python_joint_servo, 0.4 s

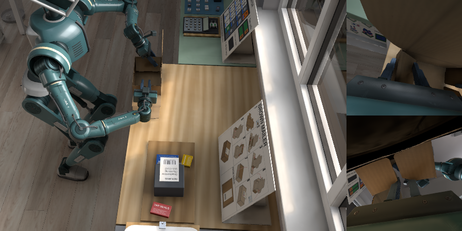R joints 41 44 -56 88 -31 62 -89, 445 -67 72, -11 99 -1, -99 -11 10, 22. L joints 66 40 -74 124 41 -89 86, 468 110 57, 57 -7 -82, 10 -98 15, 44. Torso joints 264. Base. Camera 696 -1431 1417, -5 65 -75, 99 10 2
right.servo_j([0.719, 0.760, -0.975, 1.528, -0.540, 1.075, -1.560])
right.gripper.move(0.022)
left.servo_j([1.146, 0.695, -1.298, 2.166, 0.711, -1.552, 1.502])
left.gripper.move(0.044)
torso.move(0.264)
base.move(0.000, 0.000, 0.000)

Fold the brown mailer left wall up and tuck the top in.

right.servo_j([0.716, 0.758, -0.978, 1.521, -0.543, 1.079, -1.565])
left.servo_j([1.225, 0.568, -1.427, 2.079, 0.688, -1.773, 1.434])
left.gripper.move(0.025)
torso.move(0.266)
